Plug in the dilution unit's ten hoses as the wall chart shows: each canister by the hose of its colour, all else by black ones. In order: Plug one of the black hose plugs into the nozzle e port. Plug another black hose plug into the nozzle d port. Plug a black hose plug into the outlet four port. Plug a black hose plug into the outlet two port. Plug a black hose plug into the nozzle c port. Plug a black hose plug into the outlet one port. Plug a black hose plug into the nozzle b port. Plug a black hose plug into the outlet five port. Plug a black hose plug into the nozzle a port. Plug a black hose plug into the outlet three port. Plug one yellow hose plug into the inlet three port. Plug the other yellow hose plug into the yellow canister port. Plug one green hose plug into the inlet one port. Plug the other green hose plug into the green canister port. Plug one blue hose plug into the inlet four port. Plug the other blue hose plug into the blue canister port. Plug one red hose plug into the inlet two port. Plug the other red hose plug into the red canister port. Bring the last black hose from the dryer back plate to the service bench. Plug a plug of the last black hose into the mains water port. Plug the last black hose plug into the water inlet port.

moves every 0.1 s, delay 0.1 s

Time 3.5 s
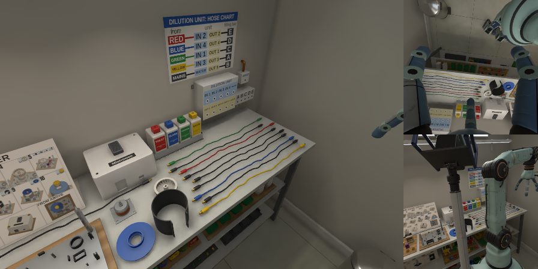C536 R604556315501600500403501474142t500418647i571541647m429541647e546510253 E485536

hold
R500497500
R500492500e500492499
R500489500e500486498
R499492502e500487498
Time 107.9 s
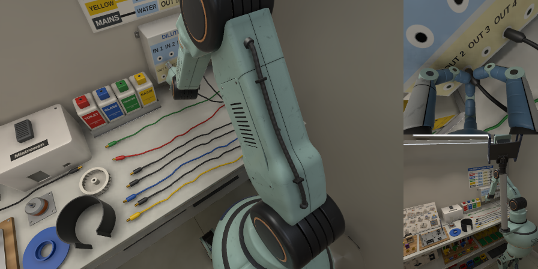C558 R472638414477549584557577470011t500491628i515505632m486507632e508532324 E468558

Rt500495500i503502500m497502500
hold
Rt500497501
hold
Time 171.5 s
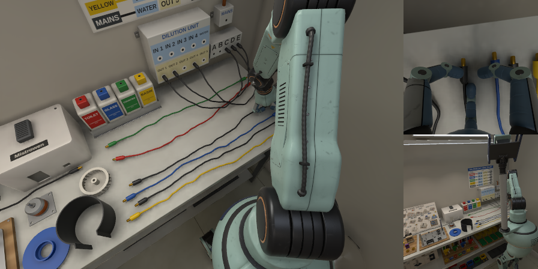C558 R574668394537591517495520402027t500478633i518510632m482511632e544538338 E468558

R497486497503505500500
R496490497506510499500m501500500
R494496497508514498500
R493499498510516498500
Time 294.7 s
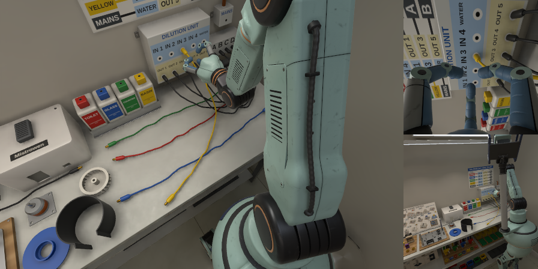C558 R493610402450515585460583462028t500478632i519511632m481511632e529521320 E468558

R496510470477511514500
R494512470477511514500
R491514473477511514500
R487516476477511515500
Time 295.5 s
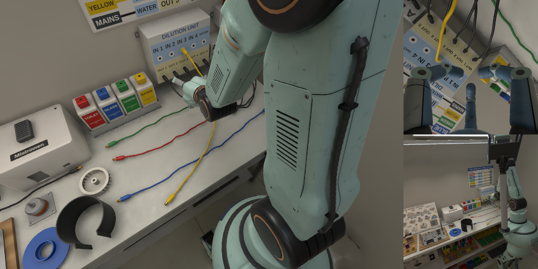C558 R485623378463553577417519447027t500478632i519511632m482511632e524511300 E468558

R490513473479515513500
R490512472479516514500
R492511473480516513500
R494511473479517512500
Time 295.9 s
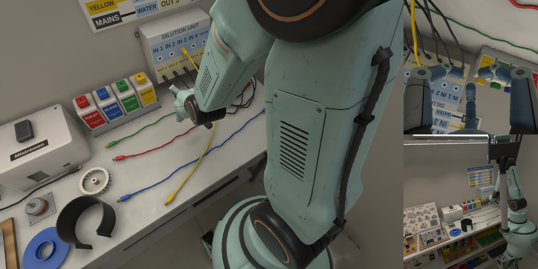C558 R481630365467568566406486468027t500478632i519511632m482511632e523509294 E468558

R496510474480517511500
R496510473480518511500
R497509474480519510500
R498509475480520509500
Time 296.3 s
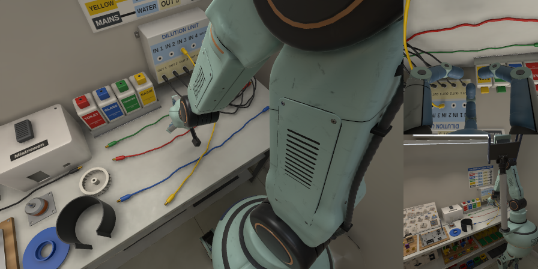C558 R479635353471581551406465502027t500478632i519511632m482511632e524507290 E468558

R499509475481520508500
R499509475481520508500
R500509475480520507500
R500509476480520506500
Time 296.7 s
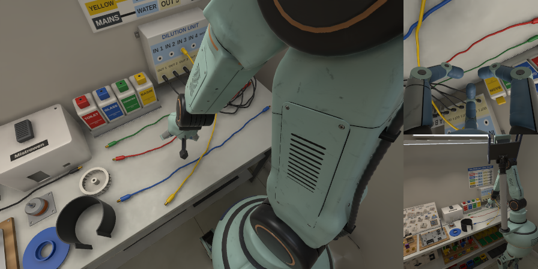C558 R479639341473590535418460541027t500478632i519511632m482511632e524507288 E468558

R500508477481521506500
R501508477481522505500
R501508477481522504500
R500508477481522503500
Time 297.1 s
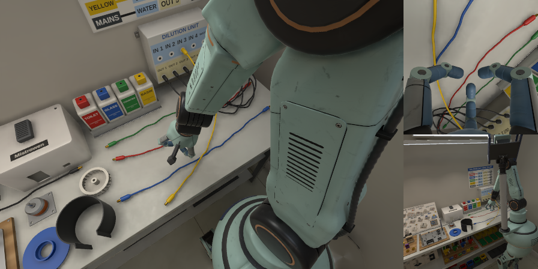C558 R479643330474595517441471576027t500478632i519511632m482511632e524507289 E468558

R500508478480521503500
R500508479480521502500
R500508480480522501500
R501509480481521500500
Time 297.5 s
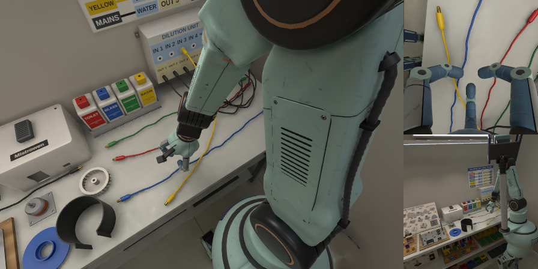C558 R479647320473596497471495596027t500478632i519511632m482511632e522508292 E468558

R501509480480522500500
R501510481480522499500
R501510482480521498500
R502511483480521497500
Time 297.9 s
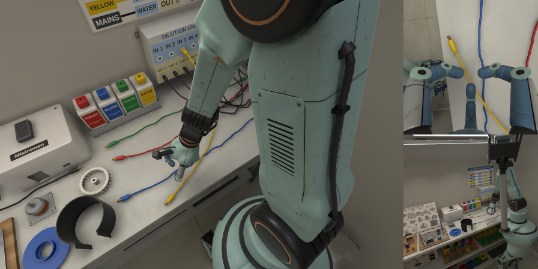C558 R480651310470593478505525597027t500478632i519511632m482511632e519511298 E468558

R501512485480521496500
R500512487481519496500
R499508493488512498500
hold
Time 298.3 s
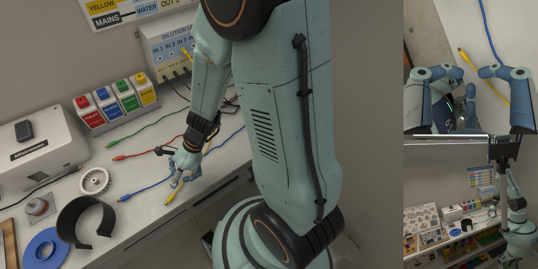C558 R480656304465585461534550580027t500478632i519511632m482511632e514518309 E468558

hold
hold
R499507496492508498500
R498515493484516496500
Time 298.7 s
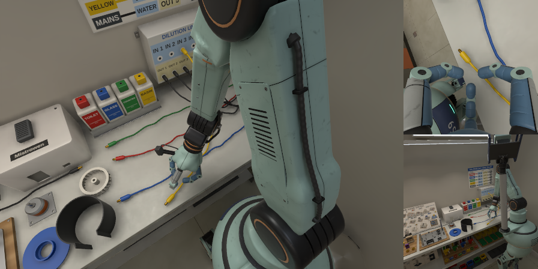C558 R480656304464585461536551578027t500478632i519511632m482511632e514519310 E468558

R498519494486514497500
R498517496493507499500
R499511497497503499500
hold
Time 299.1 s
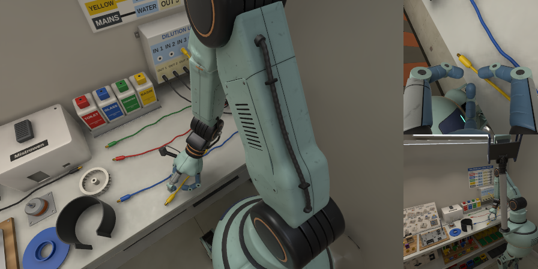C558 R479664301461579453550562561027t500478632i519511632m482511632e510528320 E468558

hold
R500500500
R499500499
R495502493
R490503487
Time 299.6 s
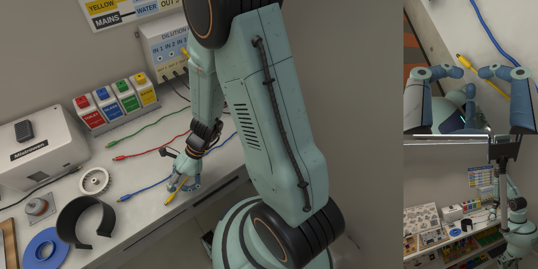C558 R478664300461579453550562560027t500478632i519511632m482511632e509528321 E468558

R489504485501499500500
R490505487
R493507490
R496508494
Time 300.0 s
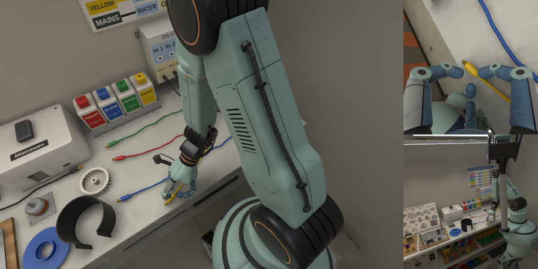C558 R474666295461579453550561562027t500478632i519511632m482511632e504530319 E468558

R498508497
R499507499
R499507500
R500506500
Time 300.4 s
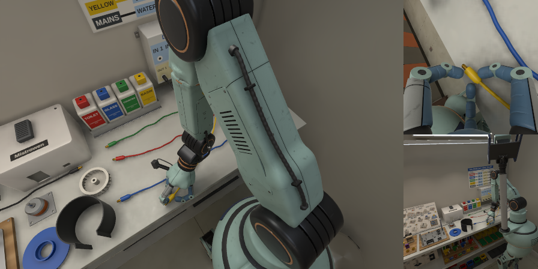C558 R473669293461579453550561561027t500478632i519511632m482511632e500533320 E468558

R500504500
hold
Ri499503501
Rm499504502
Rt500506500i495500501m504501501
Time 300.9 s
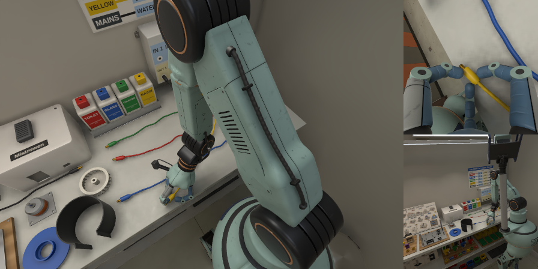C558 R473670293461580453550561562026t500478632i519509632m482508631e500534321 E468558

Rt500510500i491497501m504500501
R499503499499500501500t500505501i496500501
Rt500501500i495499500m504500500
Rt500498500i500501499m504499500
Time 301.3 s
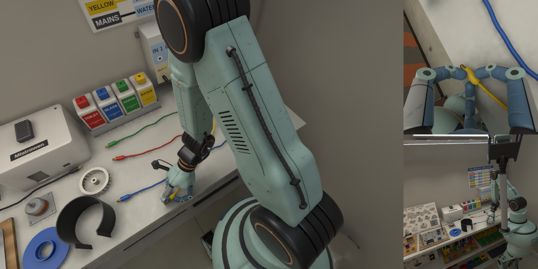C558 R473670293461579453550561562017t500484632i515507633m485507632e500534321 E468558

Rm504499500
Rt500501499i496500498m502501499
Rt500504498i493499497m504500497
Rt500505498m504500497
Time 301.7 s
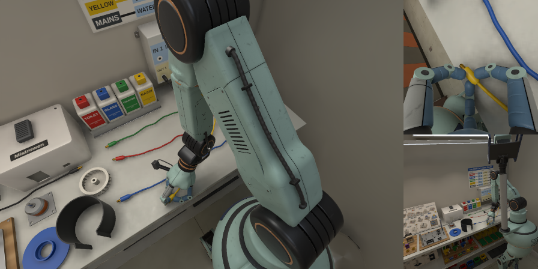C558 R473670293461579453550561562016t500483632i515506632m486506632e500534321 E468558

Ri493498497m505500497
Rm506499497
Ri492497496m507498496
Rt500503499m508498495
R500500500t500504499i491497495m509498495
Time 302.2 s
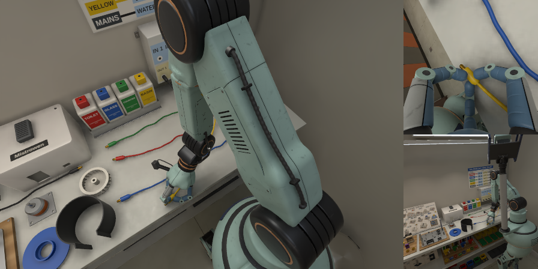C558 R473670293461579453549561561014t500485630i514506632m486506631e500534321 E468558

R500497500i490497494m510497494
R499493500
R500491500i489496493
R500489500m511497493
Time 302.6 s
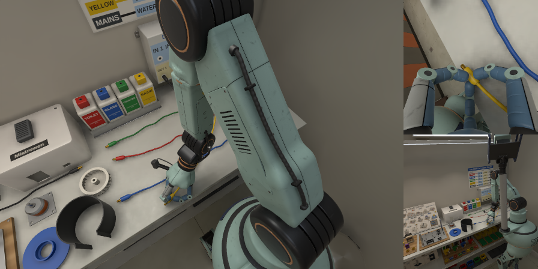C558 R473668293461579453550561561012t500488630i514506632m486506632e501533320 E468558

R500486500t500500501i491497494m509498494
R500483499
R500482499i490498494m510498494
R500488500
